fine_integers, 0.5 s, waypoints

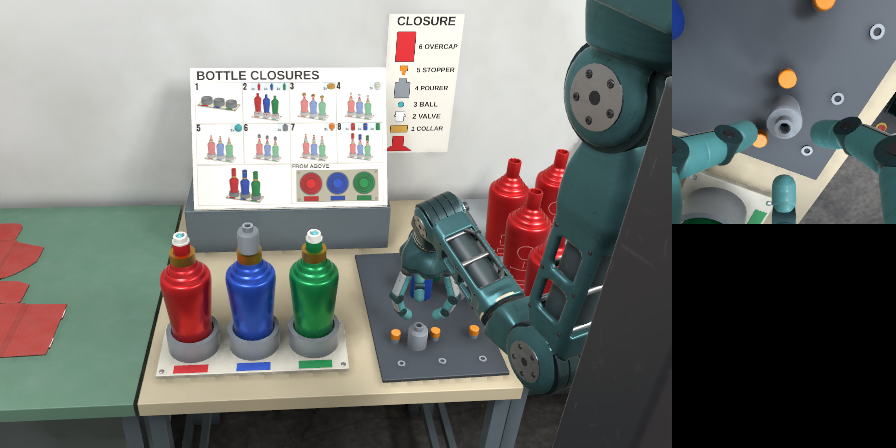R 415 53 100, 0 0 -100, -98 19 0, 44, tips 0 -31 152, 26 15 152, -26 15 152. Base. Camera -422 391 839, 82 -18 -54, -19 -98 2
41459,5314,10000,19966,-24197,8,4420,0,-3056,15239,2634,1520,15245,-2617,1511,15235,0,0,0

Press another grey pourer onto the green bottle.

41448,5396,5289,20013,-24254,87,3898,0,-2656,15239,2334,1370,15245,-2317,1361,15235,-5,0,-4
